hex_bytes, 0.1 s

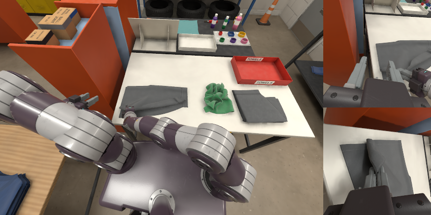R -214 752 415, -27 64 72, 8 -73 68, 6. L -369 567 387, 29 50 81, 94 1 -34, 46. Base. Head 12 60. Camera 815, 0 87 50, 100 0 0

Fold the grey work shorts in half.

7FB7ED808872812815F0D800800800800800800838800800800800800
